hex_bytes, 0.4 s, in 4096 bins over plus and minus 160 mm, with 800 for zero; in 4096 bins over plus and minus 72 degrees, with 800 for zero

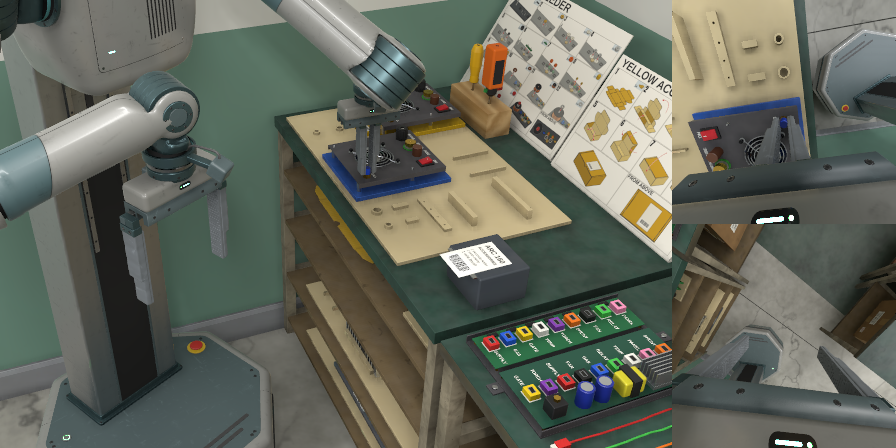R -208 728 939, 0 100 0, -64 0 -77, 128. L 79 953 1610, 0 100 0, -93 0 -37, 14. Base. Camera 1027, 1 57 82, 100 -1 0

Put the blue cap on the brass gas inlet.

7FF8048008008008000008057F581F800800800FF1800800800
